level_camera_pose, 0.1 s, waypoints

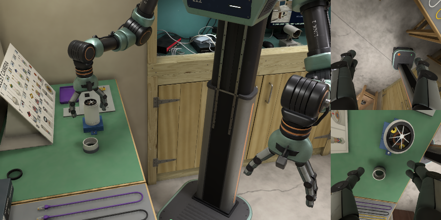R -272 661 1046, 1 100 0, 85 -1 53, 96, tips 0 -58 146, 12 55 147, -12 54 147. L 277 538 548, 0 100 0, -82 0 58, 126, tips 0 75 145, 12 -74 147, -12 -74 147. Base. Camera 1627, 1 53 85, 100 -3 0
R432665511501600500585499553096t500500500i500500500m500500500 L569635387500600500418500558126t500500500i500500500m500500500 B500500500

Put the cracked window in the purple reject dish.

R429660528502600501585497553069t500511500i500482490m500482489
